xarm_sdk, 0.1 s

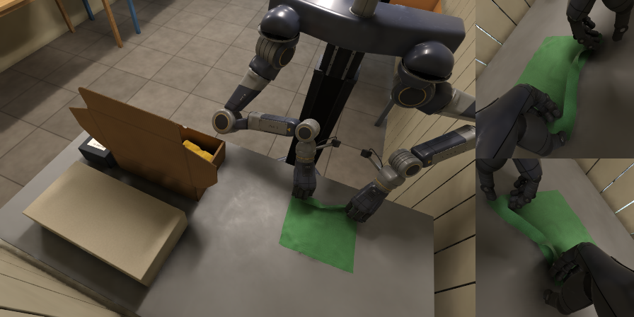R 314 34 802, -8 -4 -100, 88 46 -9, 22, tips 15 28 124, 21 65 125, 4 65 125, -13 66 121, -27 68 109. L 315 217 801, -8 4 -100, -88 47 8, 23, tips 15 -28 124, 21 -65 126, 4 -66 125, -12 -65 122, -28 -68 109. Base. Camera 858 -24 1642, -55 -21 -81, -40 92 4
right.set_servo_cartesian([313.8, 33.6, 802.5, -175.0, 0.0, 117.7])
right.set_gripper_position(192)
right.move_thumb(14.7, 28.4, 124.1)
right.move_index(20.6, 65.0, 125.3)
right.move_middle(3.9, 65.3, 124.9)
right.move_ring(-12.6, 65.7, 121.4)
right.move_little(-27.4, 68.0, 108.8)
left.set_servo_cartesian([314.7, 216.9, 801.2, 175.2, -0.1, -118.4])
left.set_gripper_position(203)
left.move_thumb(15.4, -27.7, 124.3)
left.move_index(21.0, -65.5, 125.6)
left.move_middle(3.9, -65.6, 125.1)
left.move_ring(-12.1, -65.5, 121.7)
left.move_little(-27.7, -68.0, 109.4)
base.move(0.0, 0.0, 0.0)

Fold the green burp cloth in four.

right.set_servo_cartesian([306.5, 33.7, 802.0, -175.3, -0.2, 117.8])
right.set_gripper_position(191)
right.move_thumb(14.6, 28.6, 124.1)
right.move_index(20.6, 65.1, 125.3)
right.move_middle(3.8, 65.2, 124.9)
right.move_ring(-12.2, 66.1, 122.0)
right.move_little(-28.2, 68.2, 109.2)
left.set_servo_cartesian([307.5, 216.9, 801.6, 175.6, -0.1, -118.4])
left.set_gripper_position(204)
left.move_thumb(15.4, -27.0, 124.4)
left.move_index(20.8, -66.2, 125.0)
left.move_middle(3.9, -65.6, 125.2)
left.move_ring(-12.6, -65.3, 121.7)
base.move(-0.1, -0.1, 0.0)
